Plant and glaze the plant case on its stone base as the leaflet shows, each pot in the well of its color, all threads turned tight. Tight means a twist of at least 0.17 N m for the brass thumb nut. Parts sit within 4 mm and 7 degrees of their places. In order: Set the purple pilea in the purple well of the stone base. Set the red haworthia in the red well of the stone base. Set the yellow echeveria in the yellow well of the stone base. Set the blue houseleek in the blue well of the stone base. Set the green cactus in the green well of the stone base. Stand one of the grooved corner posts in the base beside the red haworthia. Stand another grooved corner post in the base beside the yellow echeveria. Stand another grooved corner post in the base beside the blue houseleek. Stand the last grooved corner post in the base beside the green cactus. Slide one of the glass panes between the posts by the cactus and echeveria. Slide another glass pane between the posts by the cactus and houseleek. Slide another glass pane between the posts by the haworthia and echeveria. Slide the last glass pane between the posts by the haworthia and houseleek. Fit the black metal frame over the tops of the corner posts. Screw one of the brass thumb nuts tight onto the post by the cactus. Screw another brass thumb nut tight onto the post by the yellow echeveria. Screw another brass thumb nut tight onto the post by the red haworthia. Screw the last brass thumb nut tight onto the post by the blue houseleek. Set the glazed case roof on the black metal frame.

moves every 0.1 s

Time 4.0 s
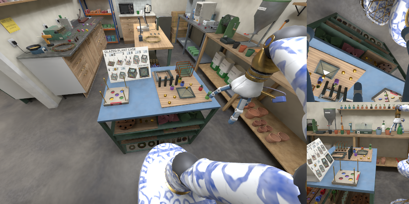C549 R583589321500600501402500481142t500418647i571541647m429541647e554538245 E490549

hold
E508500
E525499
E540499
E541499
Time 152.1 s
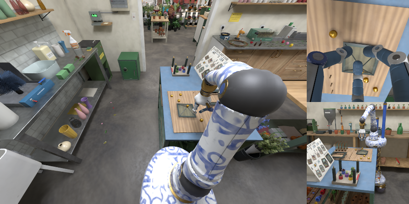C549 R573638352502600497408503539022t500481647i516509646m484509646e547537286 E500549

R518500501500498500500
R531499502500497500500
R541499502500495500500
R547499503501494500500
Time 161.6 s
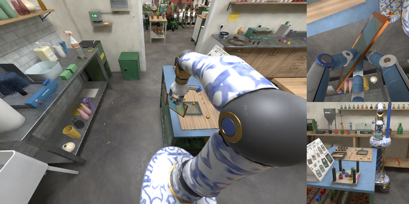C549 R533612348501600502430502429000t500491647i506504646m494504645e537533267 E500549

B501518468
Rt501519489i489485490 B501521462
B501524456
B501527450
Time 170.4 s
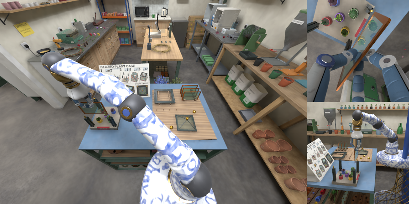C549 R411611339499600504500504400000t500491647i505505646m494505645e483571303 E500549

R491510500
R499506500
R501501500
R500499500
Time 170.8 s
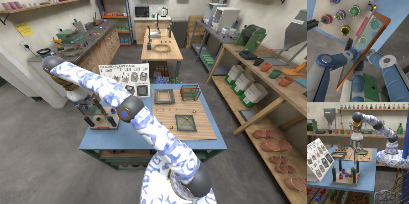C549 R409614339499600504501504400000t500491647i505505646m494505645e481573303 E500549

hold
hold
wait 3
R500502500
R500504500499500501500
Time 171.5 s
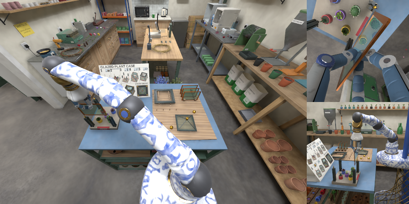C549 R409615339499600504501504400000t500491647i505505646m494505645e481573303 E500549

R500505500
R500504500
R500505499
R500505500
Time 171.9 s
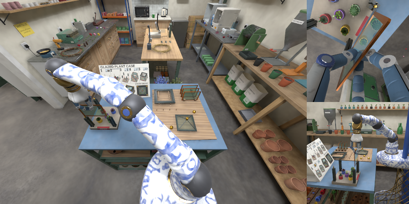C549 R408617339498600503501503400000t500491647i505505646m494505645e483572304 E500549

R501505500
R501505500
R500505500
R500505500
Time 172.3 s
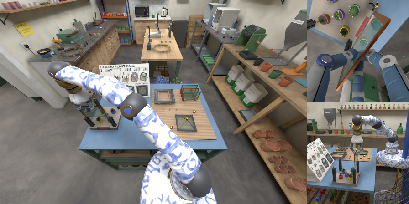C549 R408620339498600503501503400000t500491647i505505646m494505645e483571305 E500549

R500505500
R501505500
R500505500
R500505500
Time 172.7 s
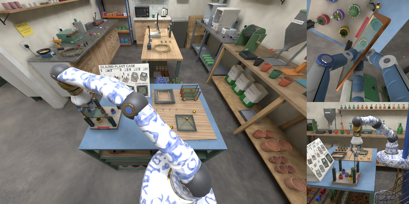C549 R408622339498600503501503400000t500491647i505505646m494505645e484571306 E500549

R500505499
R501504500
R500498500
hold
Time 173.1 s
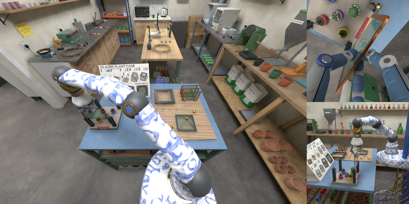C549 R408623339498600503501503400000t500491647i505505646m494505645e485571306 E500549

hold
hold
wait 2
R501499500
R501497500502500498500
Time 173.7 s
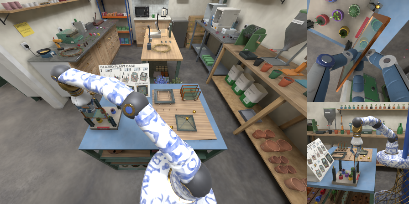C549 R409623339498600503501503400000t500491647i505505646m494505645e485571306 E500549

R501495500503500496500
R500498499502500496500
R501503500
R501505500
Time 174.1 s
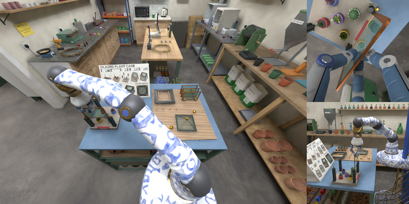C549 R409623339502600506501506400000t500491647i505505646m494505645e482572304 E500549

R501505500
R500499500
hold
R501499500
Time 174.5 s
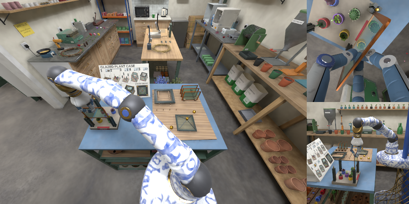C549 R409623339502600506501506400000t500491647i505505646m494505645e482573304 E500549

hold
hold
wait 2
R501498500500500502500
R501495500500500505500
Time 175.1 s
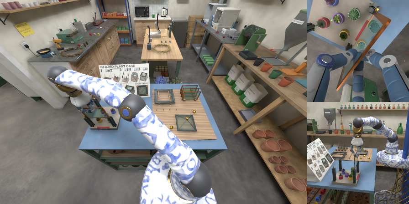C549 R409623339502600506501506400000t500491647i505505646m494505645e483572304 E500549

R501496500
R501501500500500502500
R500505500
R500505500
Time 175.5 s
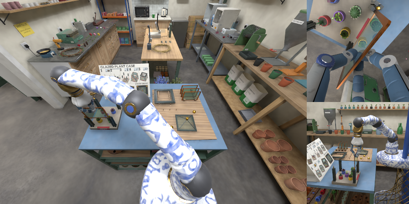C549 R409623339497600506501506400000t500491647i505505646m494505646e486569305 E500549

R501499500
hold
Rm517489487
hold
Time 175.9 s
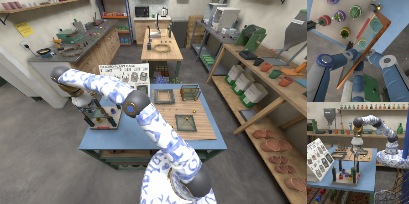C549 R409623339498600506501506400000t500491647i505505646m494505645e486569305 E500549

hold
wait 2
R500498501500500502500
R501496501500500504500
R502497500500499504500
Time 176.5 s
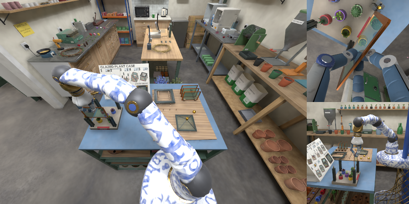C549 R409622339494600506501506400000t500491647i505505646m494505645e488567306 E500549

R501501499
R499504500500500501500
R499505500
R500504500
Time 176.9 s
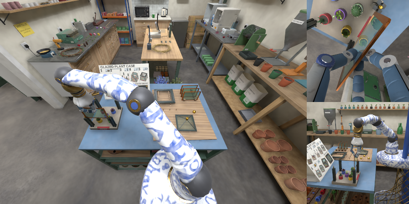C549 R409624339493600506501506400000t500491647i505505646m494505645e489566306 E500549

R501502499
R500498500
R499498500
hold
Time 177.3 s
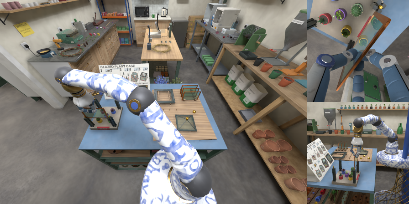C549 R409624339493600506501506400000t500491647i505505646m494505645e490566306 E500549

hold
hold
hold
R500507499500500499500
R500515499500500498500
